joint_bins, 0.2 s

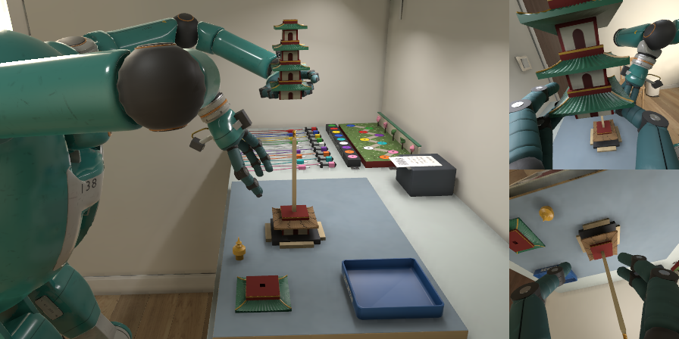R joints 106 46 -78 121 64 -88 21, 476 -35 156, 50 1 -87, 18 98 11, 67, tips 0 -43 146, 12 42 147, -12 42 147. L joints 105 72 -103 82 25 65 144, 548 126 293, -1 -100 -4, -98 1 -21, 56, tips 0 29 145, 12 -58 147, -12 -29 148. Torso joints 445. Base. Camera 459 -795 464, 1 93 -36, 100 -2 -3

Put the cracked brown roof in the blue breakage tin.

127 119 126 107 126 134 117 137 128 128 128 128 128 128 128 128 128 129 127 125 127 130 129 126 82 128 128 128 128 128 128 128 128 128 129 128 128 128
